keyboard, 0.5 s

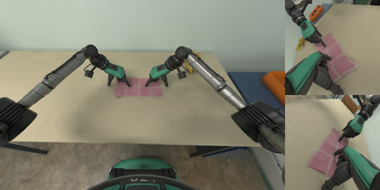R 80 457 398, 5 100 4, -100 5 3, 72, tips 15 -12 123, 15 105 124, 7 43 74, -10 40 66, -21 39 60. L -133 456 400, -5 100 4, -100 -5 1, 72, tips 15 12 123, 15 -106 124, 6 -44 74, -10 -40 66, -22 -40 59. Base. Head 0 45. Camera 1254, 0 81 58, 100 0 0

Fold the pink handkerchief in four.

R> f6 x1 L> f4 x1
